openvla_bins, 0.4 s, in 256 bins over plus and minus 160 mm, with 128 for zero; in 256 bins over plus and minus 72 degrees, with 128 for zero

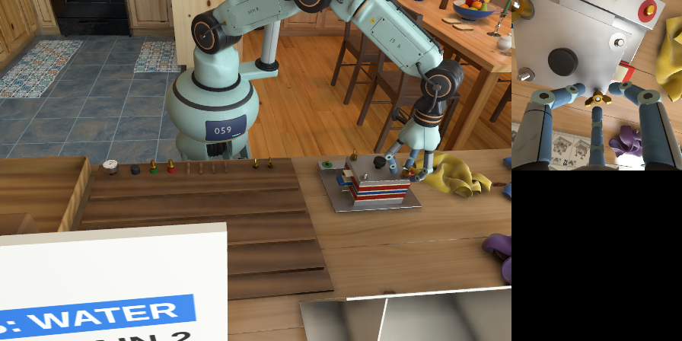R 390 -1 922, -4 77 64, 100 9 -3, 41, tips 0 -28 146, 25 14 146, -24 15 147. Base. Camera 681, 5 -77 -63

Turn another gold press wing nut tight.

133 126 125 128 128 128 77 128 128 128 127 128 128 128 127 128 128 128 128
